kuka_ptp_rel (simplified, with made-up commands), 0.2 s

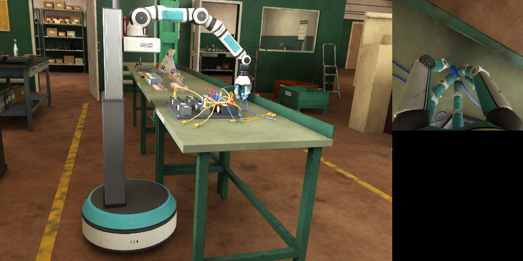R joints -3 78 54 2 46 119, 743 39 893, 2 3 -100, -47 -88 -4, 40, tips 0 -35 147, 13 -3 147, 15 21 149, -14 19 147, -13 -3 147. Torso joints 893. Base. Camera -137 -2013 1259, 26 93 -26, 97 -26 4

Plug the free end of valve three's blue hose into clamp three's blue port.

PTP_REL {A1 -0.40, A2 -0.90, A3 -0.05, A4 -1.44, A5 1.68, A6 1.37}
GRIP(40.4)
SET_thumb({thumb_x 0.0, thumb_y -2.2, thumb_z -0.2})
SET_middle({middle_x -0.3, middle_y -0.4, middle_z -1.2})
